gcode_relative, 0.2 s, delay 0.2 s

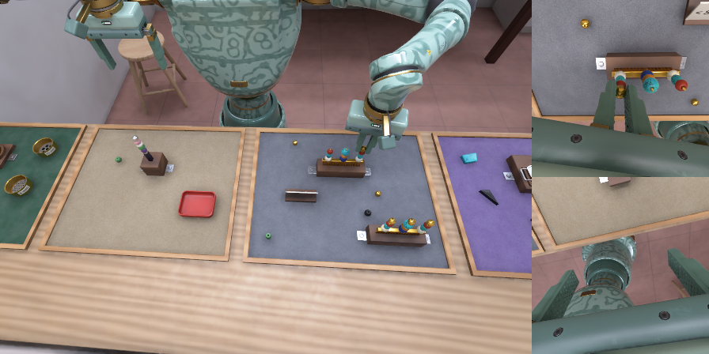R 373 -175 259, 0 0 -100, 0 -100 0, 110. L 488 350 115, -1 1 -100, -25 -97 -1, 12. Base. Camera 881 167 657, -49 -7 -87, -6 100 -5

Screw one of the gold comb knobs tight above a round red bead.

T2 G91 G1 X-0.5 Y-0.5 Z-0.1 A-0.1 B0.3 C-24.1 S0.0
